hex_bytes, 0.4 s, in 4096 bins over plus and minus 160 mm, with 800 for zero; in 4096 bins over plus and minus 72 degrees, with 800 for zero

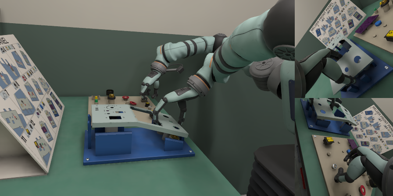R 23 255 811, 0 100 0, -72 0 -69, 14, tips 14 20 90, 14 58 92, 5 37 63. L 74 241 566, -14 99 -3, 96 14 24, 57, tips 13 -3 104, 17 -75 105, 3 -69 105. Base. Camera 294, 2 29 96, 100 -7 0

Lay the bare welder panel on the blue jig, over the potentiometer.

800800800800800800D198008008008008008008008008007EF81C8737E98098207B1800800800800800800800800800800800800
